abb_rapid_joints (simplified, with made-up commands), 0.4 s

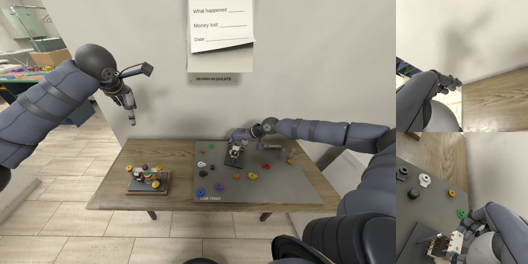R joints 102 79 -124 100 102 -29 -35, 519 -398 987, 14 -11 -98, 72 69 3, 28, tips 15 25 124, 21 70 125, 4 66 125, -12 62 122, -28 65 110. L joints 89 19 -62 89 53 -101 57, 609 51 1243, 0 0 -100, -100 0 0, 96, tips 15 12 123, 21 -106 124, 4 -106 125, -13 -107 122, -28 -104 102. Torso joints 790. Base. Camera 130 -30 1511, 71 -27 -65, -35 -94 0
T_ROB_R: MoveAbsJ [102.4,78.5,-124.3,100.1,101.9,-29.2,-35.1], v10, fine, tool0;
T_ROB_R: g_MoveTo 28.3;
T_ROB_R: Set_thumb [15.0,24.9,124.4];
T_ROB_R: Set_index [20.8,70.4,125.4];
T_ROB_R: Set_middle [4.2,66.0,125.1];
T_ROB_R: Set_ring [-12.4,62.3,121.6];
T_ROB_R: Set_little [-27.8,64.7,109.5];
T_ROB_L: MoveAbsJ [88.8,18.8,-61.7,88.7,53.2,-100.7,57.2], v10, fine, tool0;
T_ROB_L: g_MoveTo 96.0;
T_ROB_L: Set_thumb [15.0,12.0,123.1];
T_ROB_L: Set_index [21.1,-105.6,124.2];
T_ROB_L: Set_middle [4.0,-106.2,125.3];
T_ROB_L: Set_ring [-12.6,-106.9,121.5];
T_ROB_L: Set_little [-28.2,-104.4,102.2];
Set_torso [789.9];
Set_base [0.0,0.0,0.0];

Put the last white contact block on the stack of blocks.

T_ROB_R: MoveAbsJ [100.1,77.5,-123.6,97.8,107.3,-29.1,-38.7], v30, fine, tool0;
T_ROB_R: g_MoveTo 13.6;
T_ROB_R: Set_thumb [15.9,28.6,124.2];
T_ROB_R: Set_index [20.9,66.7,125.1];
T_ROB_R: Set_middle [4.2,65.0,125.1];
T_ROB_R: Set_little [-27.8,65.5,109.5];
